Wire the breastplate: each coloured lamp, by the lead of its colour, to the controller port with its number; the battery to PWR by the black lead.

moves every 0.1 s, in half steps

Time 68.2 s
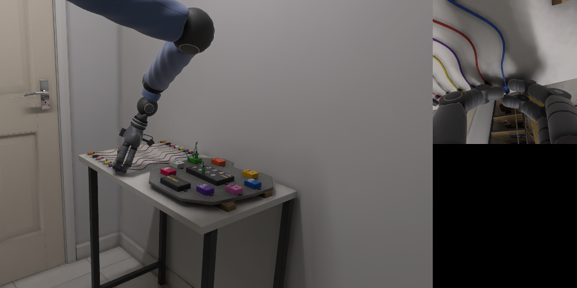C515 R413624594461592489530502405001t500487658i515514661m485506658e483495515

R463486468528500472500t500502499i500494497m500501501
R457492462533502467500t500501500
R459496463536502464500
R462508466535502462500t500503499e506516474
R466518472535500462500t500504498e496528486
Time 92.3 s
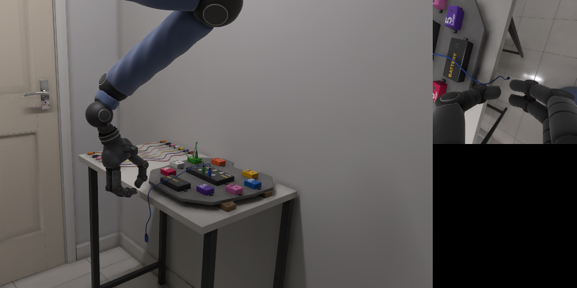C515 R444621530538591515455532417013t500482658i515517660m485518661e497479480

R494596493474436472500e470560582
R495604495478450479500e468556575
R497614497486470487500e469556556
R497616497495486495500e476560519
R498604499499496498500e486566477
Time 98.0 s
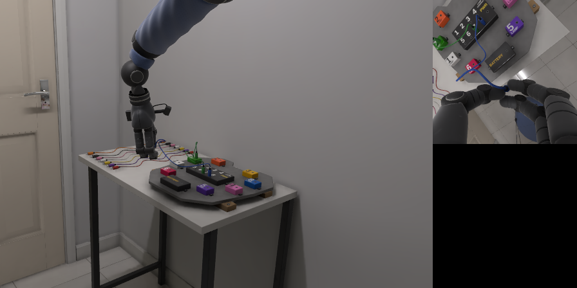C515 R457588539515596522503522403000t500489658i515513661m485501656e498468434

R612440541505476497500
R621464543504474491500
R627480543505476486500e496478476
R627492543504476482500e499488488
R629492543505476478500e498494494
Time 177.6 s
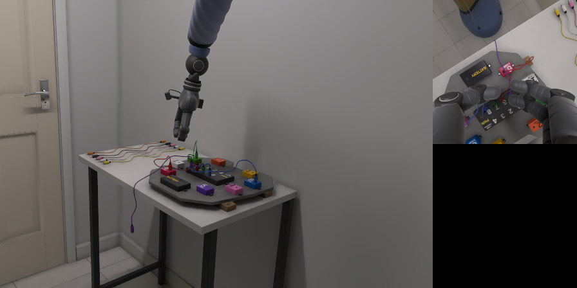C515 R472587574483599499479497598014t500481658i515518660m485518660e500462475

R423502458514426484500
R426506462512424482500
R426510463509422481500
R428512461509422481500e499502502
R428514461507422480500e499500511
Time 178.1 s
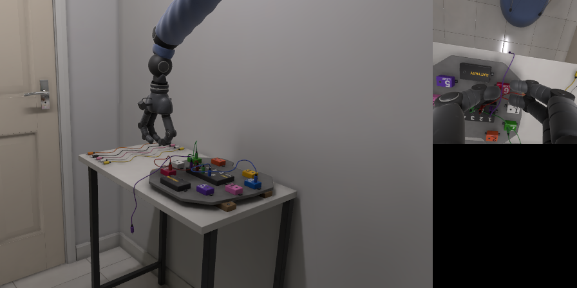C515 R454590564500600504421497561014t500481658i515518660m485518660e500461472

R430512462503422479500
R431514464500422477500
R433518464498422478500
R433526464494422477500e493520552
R437534465491422475500e483524571
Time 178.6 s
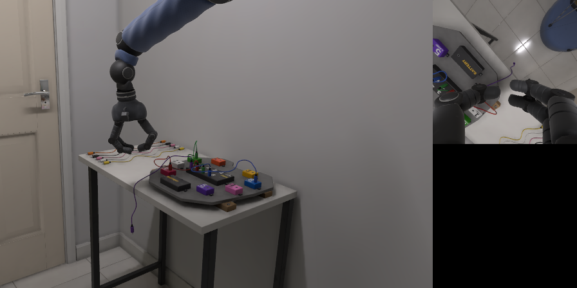C515 R438595555516598508401516494014t500481658i515518660m485518660e499464482

R442542470491422473500e479532578
R449556472487424474500e476544581
R458566476485426473500e472552584
R470574481482426472500e465558586
R480578487482428472500e461560579
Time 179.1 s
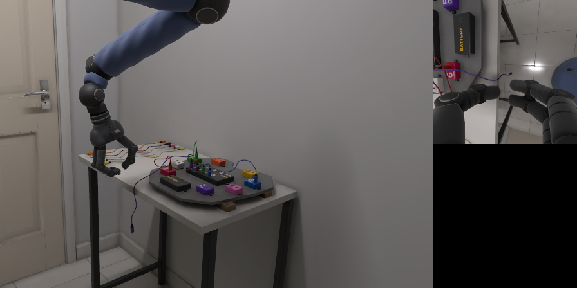C515 R428610550530595512429531437014t500481658i515518660m485518660e491476506

R487584491478430473500e457562573
R494590491476432473500e452564568
R494596493476436471500
R497602495479442475500
R497610497485462483500
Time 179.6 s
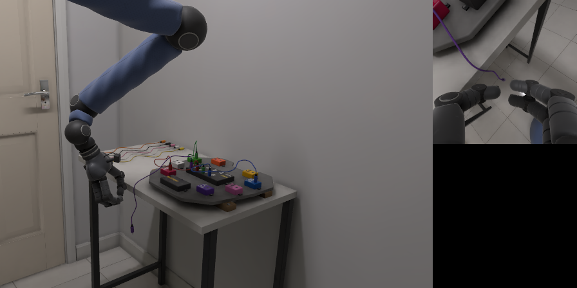C515 R427638548545588516489523403014t500481658i515518660m485518660e478494526

R499614496494484491500
R497610497e491578459
R497592497500498500500e507578424
R499564496e514560420
R498538499e513536441
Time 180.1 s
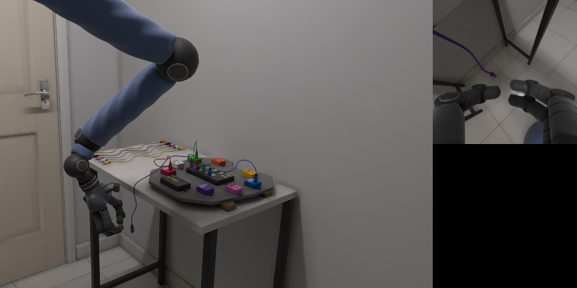C515 R427661548547587515495520402014t500481658i515518660m485518660e474514517

R499514502e512510466
Re509496485
hold
hold
hold
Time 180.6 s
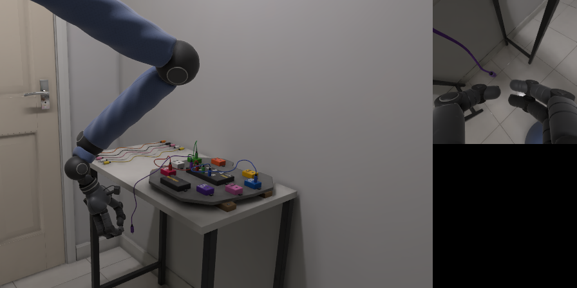C515 R427663548546587516494521402014t500481658i515518660m485517660e474517512

R502502508503502503500
R507508519505502505500
R511510526507500504500e515486486
R511510528507500504500e518492473
R512508524505500505500e517490477
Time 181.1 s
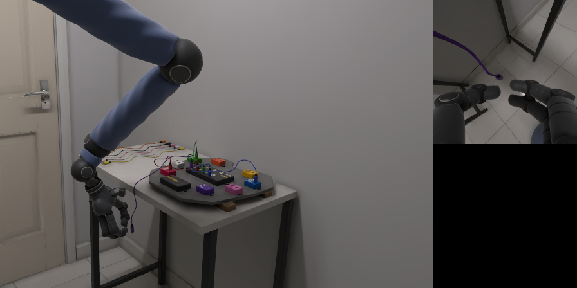C515 R430666554543588520492525404014t500481658i515518660m485517660e477515509

R514508521505500505500e512484491
R517506516e512486491
R518502512e510492485
R515500509e509498479
R509498504e507502480
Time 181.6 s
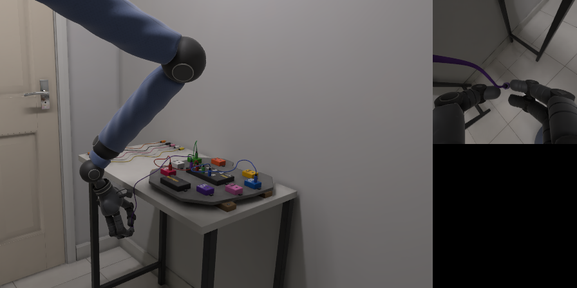C515 R434668557542588521492527404014t500481658i515518660m485517660e479514506

R504498501e505502486
Re503500495
hold
hold
Rt500504500i500496500m500496500
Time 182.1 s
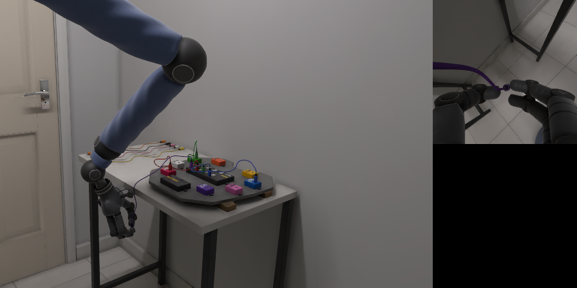C515 R434668557542588521492527404014t500481658i515518660m485517660e479514504

Rt500505500i500495500m500495500
Ri500495500m500495500
Rt500504500i500495500m500495500
Rt500498500i500500499m500495500
Rt500498500m500495500
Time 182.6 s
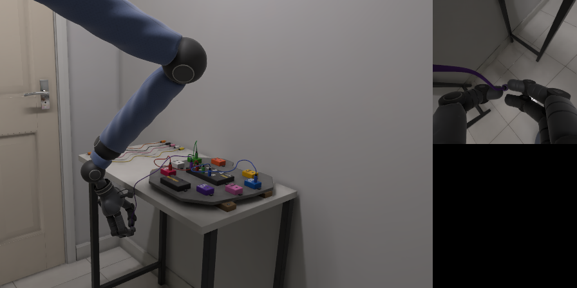C515 R435668557542588521492527404004t500485659i515513661m485511660e479514504

Rt500502498i500497498m500498498
Rt500509495i500492496m500495496
Rt500514492i500487494m500492494
Rt500513493i500487494m500492495
Rt500511494m500495497
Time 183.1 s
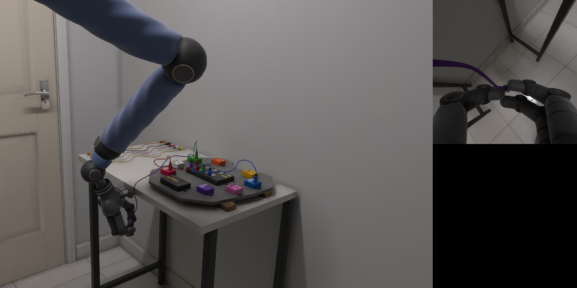C515 R435668557542588521492527404000t500489657i515514660m485502655e479514504

Rt500507497i500488495m500500501
Rt500503499i500491496m500503502
hold
hold
hold
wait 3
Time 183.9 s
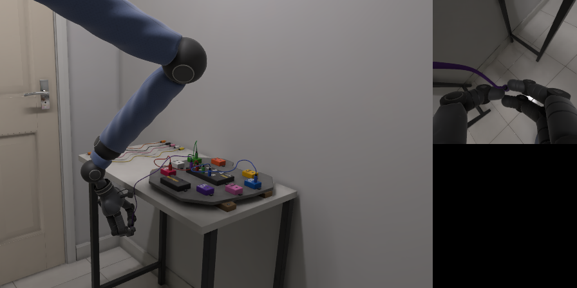C515 R435668557542588521492527404000t500488658i515513660m485505657e479514504

R486486487
R473468476
R460436467
R458406466500498500500i500490495m500499500
R471382477498496499500t500506497i500488494m500498499e523474471
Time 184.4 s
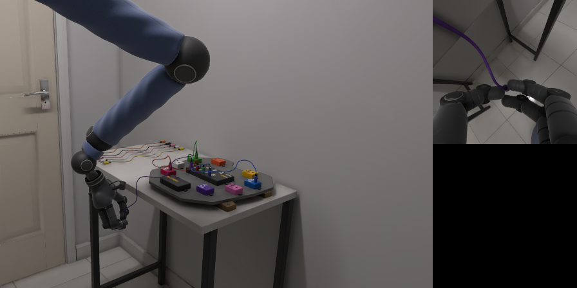C515 R428656551541588522493527404000t500488658i515513660m485505657e482513499

R487368491498492499500t500507496i500487493m500497499e525458479
R499360502498484499500t500509495i500486492m500496498e531436484
R502360501498478499500t500510494i500485491
R513362503497476497500t500511493i500484490m500496497
R522364507495472497500
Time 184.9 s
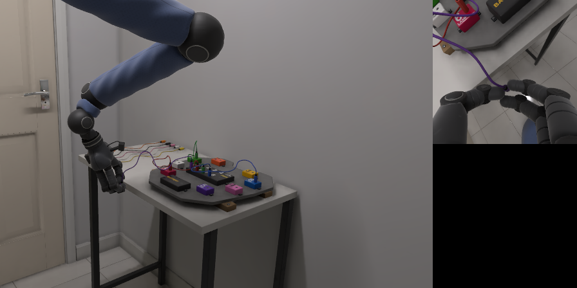C515 R427625550538589526505526404000t500489657i515513660m485502656e490497492

R534366510495470497500t500512494i500482490m500495498
R542372510497470497500e542404398
R551388505499470496500e536410371
R558404501499470496500
R569422496499472496500e518428338
